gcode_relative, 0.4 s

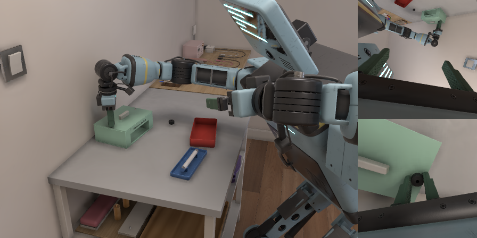R 614 -458 95, 0 0 -100, 18 98 0, 25. L 408 173 406, 0 -94 -34, 100 0 -1, 110. Base. Camera 730 785 683, -27 -86 -43, -95 30 0

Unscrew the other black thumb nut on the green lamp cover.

T1 G91 G1 X0.5 Y0.3 Z0.3 A0.4 B-0.3 C-16.8 S39.7
